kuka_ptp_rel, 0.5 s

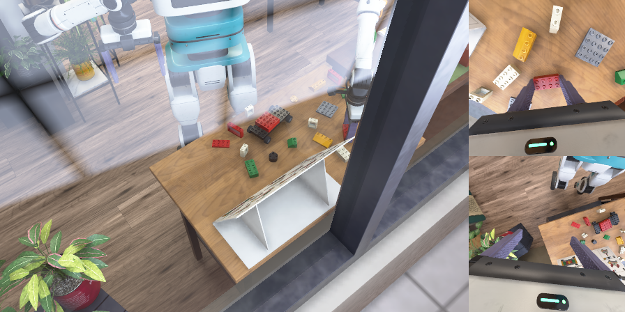R joints 98 51 -66 113 -72 115 -112, 377 -228 372, 0 0 -100, 0 100 0, 128. L joints 84 63 -118 83 -89 57 -83, 447 445 14, 0 0 -100, -98 22 0, 63. Torso joints 397. Base. Camera 1348 -73 1215, -59 6 -81, 17 98 -5

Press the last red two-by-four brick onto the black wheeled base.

R: PTP_REL {A1 -0.28, A2 0.17, A3 -0.10, A4 0.26, A5 -0.23, A6 -0.26, A7 -0.04}
L: PTP_REL {A1 8.71, A2 5.28, A3 2.66, A4 18.94, A5 -5.17, A6 11.16, A7 26.62}
L: GRIP(52.7)
SET_torso({t1 2.4})
